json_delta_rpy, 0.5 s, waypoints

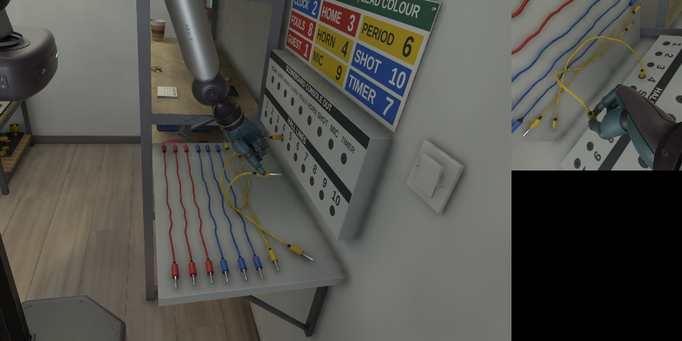R 612 -88 158, 54 -59 -60, 31 80 -51, 3, tips 16 34 124, 16 57 126, 7 46 62, -10 43 55, -22 42 51. Base. Camera 350 -807 607, 28 81 -51, 96 -25 13

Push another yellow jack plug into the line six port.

{"arm": {"position": {"x": 54.0, "y": 84.5, "z": -6.0}, "rotation": {"roll": -7.1, "pitch": 7.2, "yaw": 16.1}, "grip": 0.00, "thumb": {"thumb_x": 1.8, "thumb_y": 15.7, "thumb_z": -5.2}, "index": {"index_x": 2.6, "index_y": -17.1, "index_z": -6.3}, "middle": {"middle_x": 0.0, "middle_y": 0.0, "middle_z": -0.1}, "ring": {"ring_x": -0.3, "ring_y": 0.4, "ring_z": 0.6}, "little": {"little_x": 0.4, "little_y": 0.0, "little_z": 0.3}}, "base": {"forward": 0.2, "left": 0.0, "turn_left": 0.0}}
